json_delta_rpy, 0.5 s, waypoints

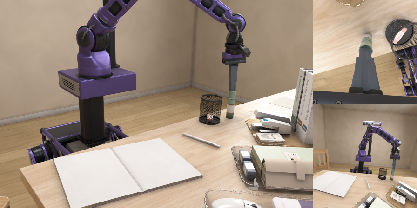R 482 350 877, 1 8 -100, -45 -89 -8, 0. Camera 1202 -590 1193, -74 59 -32, 61 79 2

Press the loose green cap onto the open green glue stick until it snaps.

{"arm": {"position": {"x": -2.8, "y": -0.5, "z": -28.0}, "rotation": {"roll": -6.5, "pitch": -2.6, "yaw": 0.0}}}
